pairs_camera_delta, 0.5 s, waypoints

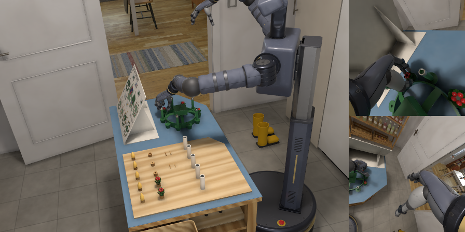R 159 -523 2055, 8 84 54, -93 -14 34, 96, tips 15 -12 123, 21 106 124, 4 106 125, -13 107 122, -28 104 102. L -58 -44 2135, 7 84 54, 96 9 -27, 23, tips 15 -28 124, 24 -66 125, 6 -66 125, -11 -43 56, -22 -42 51. Base. Camera 1161, -8 -84 -54

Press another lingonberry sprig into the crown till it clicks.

R: position x=-2 y=+1 z=+2 rotation rx=+0.0 ry=+0.1 rz=-0.1 | L: position x=+1 y=+12 z=+8 rotation rx=-0.1 ry=-0.2 rz=-0.3 grip=-14 thumb thumb_x=+2 thumb_y=-27 thumb_z=-10 index index_x=-2 index_y=+13 index_z=-4 middle middle_x=+0 middle_y=+13 middle_z=-5 ring ring_x=+0 ring_y=+0 ring_z=+0 little little_x=+1 little_y=+1 little_z=+1 | base forward=+0 left=+0 turn_left=+0.0
